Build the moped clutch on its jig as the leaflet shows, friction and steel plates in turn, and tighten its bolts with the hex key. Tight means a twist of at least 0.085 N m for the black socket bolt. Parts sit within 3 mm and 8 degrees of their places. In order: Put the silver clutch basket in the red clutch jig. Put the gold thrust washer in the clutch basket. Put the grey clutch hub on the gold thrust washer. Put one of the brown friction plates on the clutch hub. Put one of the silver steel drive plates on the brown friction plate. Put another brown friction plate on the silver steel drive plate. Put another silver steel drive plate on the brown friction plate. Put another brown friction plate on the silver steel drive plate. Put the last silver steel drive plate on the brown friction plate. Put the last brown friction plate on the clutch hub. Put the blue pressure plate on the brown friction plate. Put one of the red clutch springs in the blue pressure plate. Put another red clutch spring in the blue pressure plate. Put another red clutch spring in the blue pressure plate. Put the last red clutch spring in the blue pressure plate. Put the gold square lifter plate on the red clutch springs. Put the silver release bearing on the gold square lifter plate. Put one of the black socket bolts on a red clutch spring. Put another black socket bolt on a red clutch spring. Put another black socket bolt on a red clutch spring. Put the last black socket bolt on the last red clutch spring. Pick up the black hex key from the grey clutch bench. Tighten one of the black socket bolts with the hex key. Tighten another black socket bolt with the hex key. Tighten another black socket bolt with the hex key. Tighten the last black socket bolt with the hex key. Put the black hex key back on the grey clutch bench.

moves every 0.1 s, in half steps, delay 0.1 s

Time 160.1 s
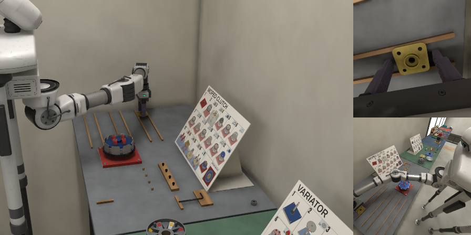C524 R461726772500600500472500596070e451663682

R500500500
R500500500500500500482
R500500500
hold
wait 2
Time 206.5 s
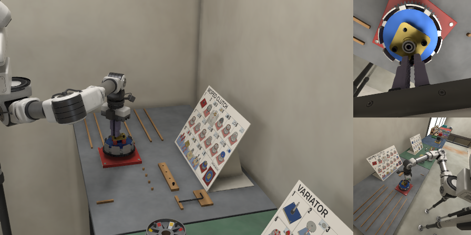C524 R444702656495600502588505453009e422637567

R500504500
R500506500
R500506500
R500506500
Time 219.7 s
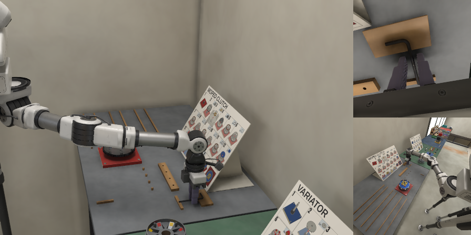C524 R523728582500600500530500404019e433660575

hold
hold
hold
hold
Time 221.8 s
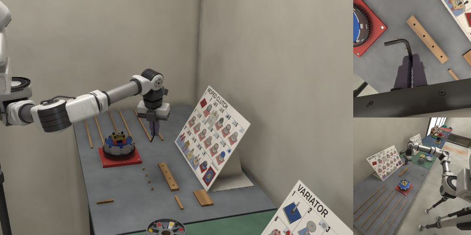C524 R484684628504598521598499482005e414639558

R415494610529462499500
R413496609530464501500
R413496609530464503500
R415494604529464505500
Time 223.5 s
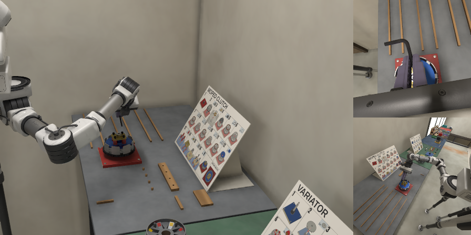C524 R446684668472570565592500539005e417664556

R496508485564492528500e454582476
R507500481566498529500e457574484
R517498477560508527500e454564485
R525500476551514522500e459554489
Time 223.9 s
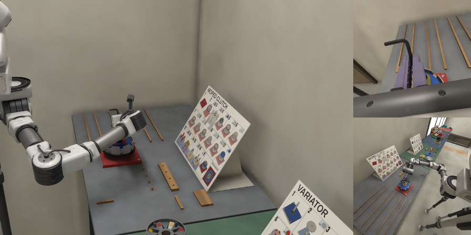C524 R447686664460527588591500542005e407680550

R526500479540516514500e465536490
R520502485525512508500e478520494
Re490510498
R503500499502502501500
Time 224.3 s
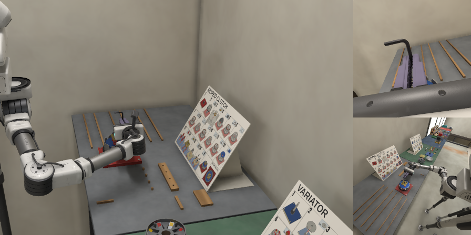C524 R452686660468500595595500532005e399689548

hold
hold
hold
R499502497
R501504494
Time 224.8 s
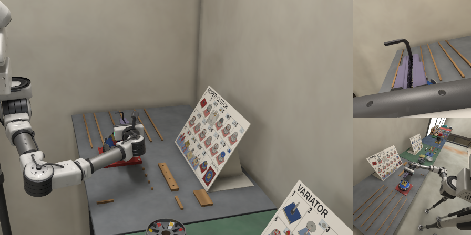C524 R452686660468500595595500532005e399689548

R503506495498500499500
R501508498
R500508500
R500506500
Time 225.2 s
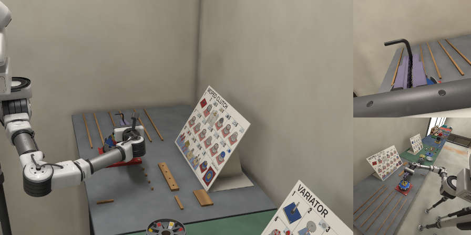C524 R452687659468501595595500532005e399689548

R500504500
R500504500
R500504500
R500504500
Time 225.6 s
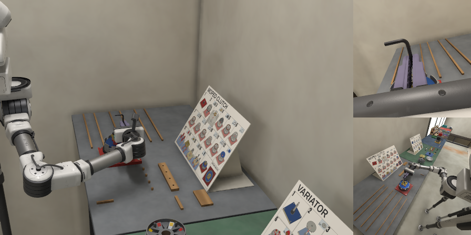C524 R452688659468501595595500532005e399690548

R500504500
R500504500
hold
R500504500
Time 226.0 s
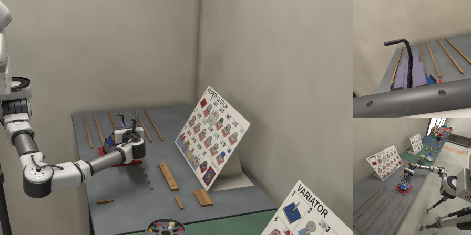C524 R452689659468501595595499532005e399690548

hold
hold
R498500499502500496500
R496500498503500493500
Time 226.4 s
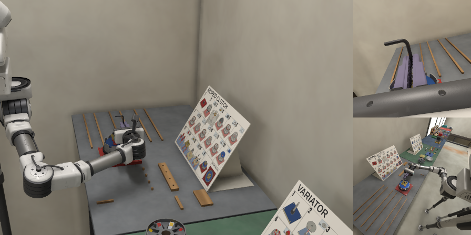C524 R452689659468501595595499532005e399691548

R495500497503500493500
R494500499502500492517
R496500500501500494500
hold
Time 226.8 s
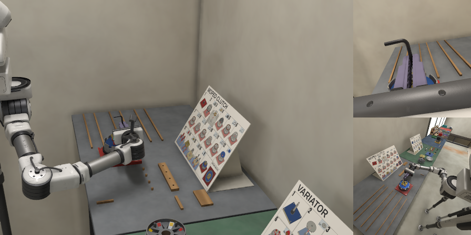C524 R451689659468501595595493532005e397692548

hold
hold
hold
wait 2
R503500488499500502500
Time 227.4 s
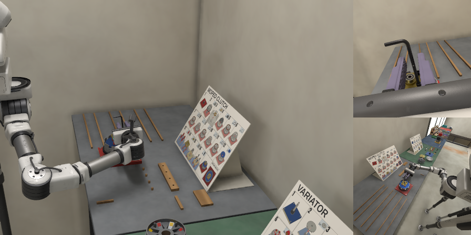C524 R451689659468501595595493532022e397692548

R507498477500500504500
R508496464498500508500e489488490
R509496458498500510500e488484488
R508498464498500508500e489488490
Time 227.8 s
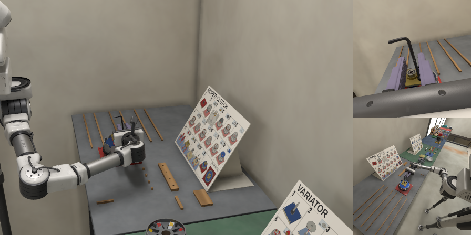C524 R453689653468501595595497532022e396691547

R506498474500500504500
R504498486
R500500496
hold
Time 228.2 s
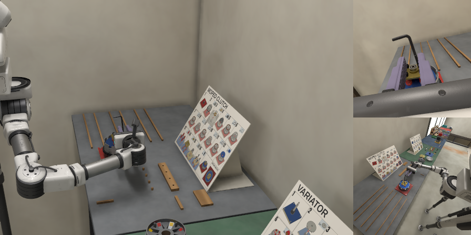C524 R454689648468500595595500532022e394690546

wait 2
R497498501494498499500
R492492498478492494500e514470498
R486484496457486488500e526444497
R487478494438486482500e536422499
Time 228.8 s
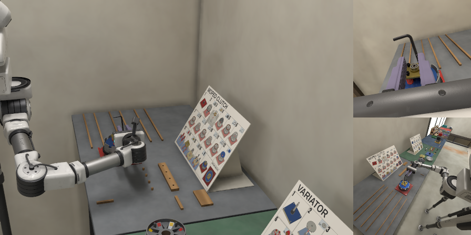C524 R453688648466507594594500534022e395687546

R496474489424490477500e539408503
R508468484420498473500e540402510
R518460480426508469500e533408514
R522458482440512472500e524424514
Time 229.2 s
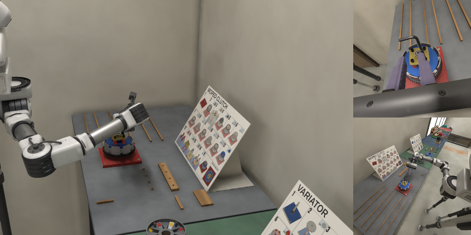C524 R452682646465558574592504539022e403668546

R519466487461512479500e516446512
R511482496481506489500e511472510
hold
hold
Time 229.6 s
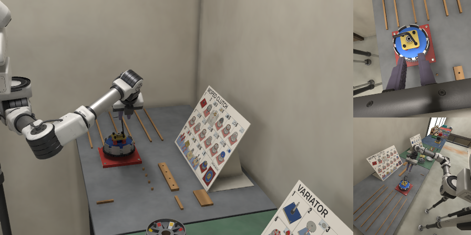C524 R455676644482582554595500532022e407656549

R500500500
hold
R499500502496494498500
R496502505491480496500
R490504511484458492500
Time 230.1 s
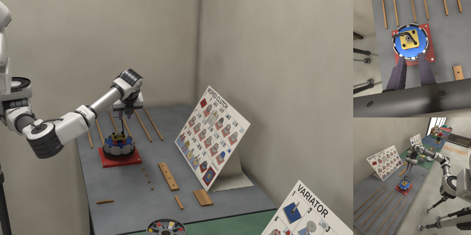C524 R455675644481583553594500533022e408656549

R486504515477436487500
R486504520473420478500e562456560
R487504523473410469500e549432561
R490504526475404464500e533424556
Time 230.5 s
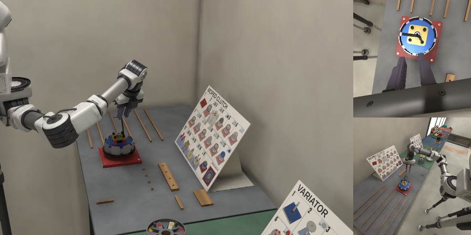C524 R453676647473592529571499570022e418650559

R493502530481402460500e519432544
R495502529490406460500e512462530
R497500530496414463500
R498500528501430470500
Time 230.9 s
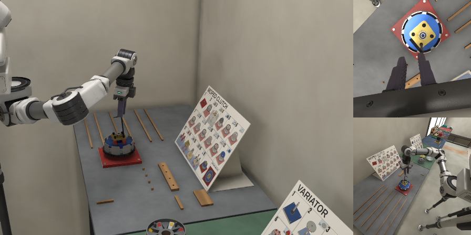C524 R451677653492600502507499600022e424637568

R497500521503452479500
R499500511503472488500
R500500504
hold
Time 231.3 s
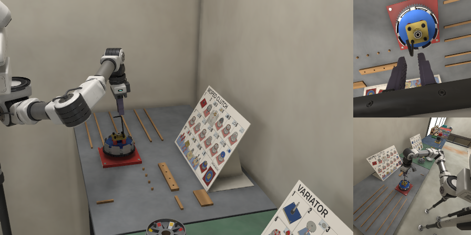C524 R450677657508600503468500595022e425639569

hold
R501514498501500503500
R501530498501500503490
R502540501501500503500
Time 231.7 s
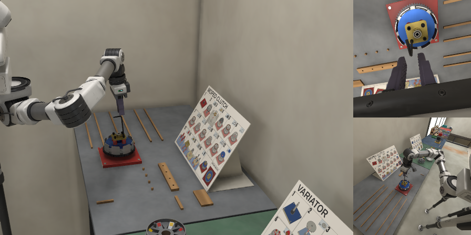C524 R450678657508600504467499595022e425640569

R502544501
R502548501
R504548502
R504542502
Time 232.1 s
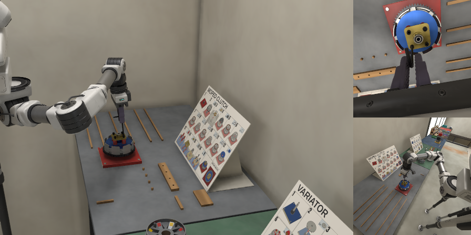C524 R451688657507600504467499595012e426645568

R502534501
R502520501
R500508500
hold
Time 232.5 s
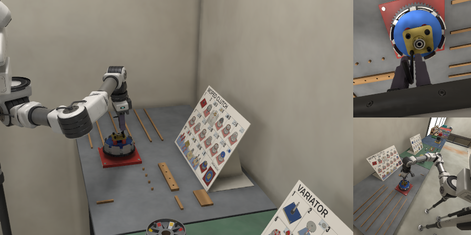C524 R451695658507600504468499595012e426648568

R500500500500500500488
hold
hold
hold
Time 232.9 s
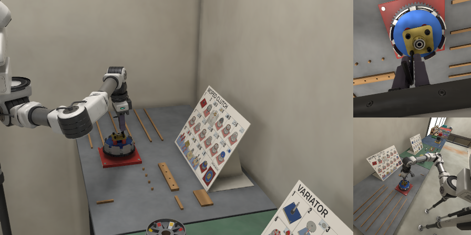C524 R451695658507600504468499595005e426648568

hold
hold
R504498502498522508500
R505498503497548516500
R504500502498578513500
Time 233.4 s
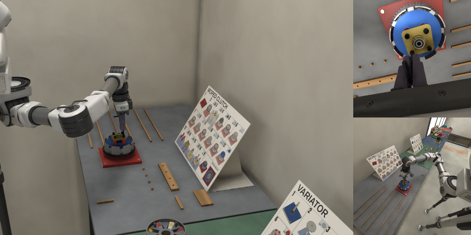C524 R452695658503600502479498598004e427648568

R502500501498602504500
R500500500500614500500
R500500500500616500500
R500500500500614500500e488458503
